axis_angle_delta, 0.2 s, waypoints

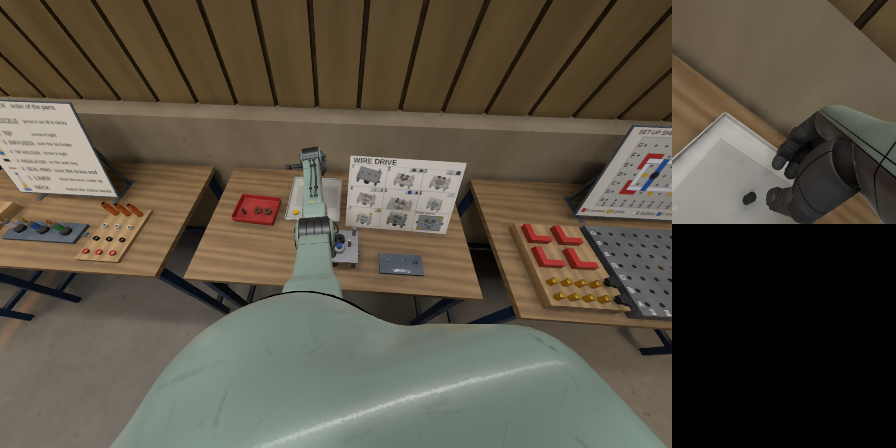R 818 -281 125, 0 0 -100, 86 -50 0, 22, tips 20 35 149, 31 77 150, 8 77 150, -14 48 80. Base. Head -26 56. Camera 93 -31 882, 50 -25 -83, -44 -90 0

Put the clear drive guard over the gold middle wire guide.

position: 0.0 0.0 -2.4; rotation: 0.39 0.92 -0.03 0.1; thumb: 0.0 -0.1 0.0; index: 0.0 0.0 0.0; middle: 0.0 0.0 0.0; ring: 0.0 0.0 0.0
base: 0.0 0.0 0.0
head: 0.2 0.0
